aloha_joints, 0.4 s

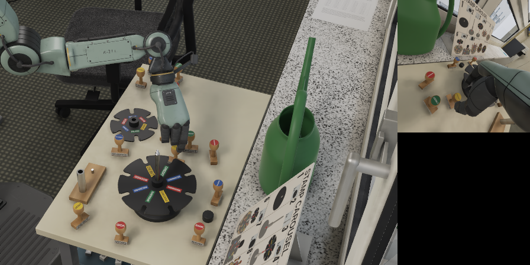R joints -37 17 79 -36 -90 80, 580 226 828, 0 0 -100, 71 -70 0, 27, tips 19 24 149, 19 88 150, 8 52 90, -13 49 79. Torso joints 724. Camera 1156 -827 2032, -31 64 -70, 88 47 4
[-0.641, 0.298, 1.373, -0.636, -1.563, 1.392, 0.23, 0.019, 0.024, 0.149, 0.019, 0.088, 0.150, 0.008, 0.052, 0.090, -0.013, 0.049, 0.079, 0.724]

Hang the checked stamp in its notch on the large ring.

[-0.641, 0.296, 1.367, -0.635, -1.554, 1.397, 0.22, 0.019, 0.027, 0.149, 0.019, 0.088, 0.149, 0.008, 0.052, 0.089, -0.013, 0.049, 0.079, 0.724]
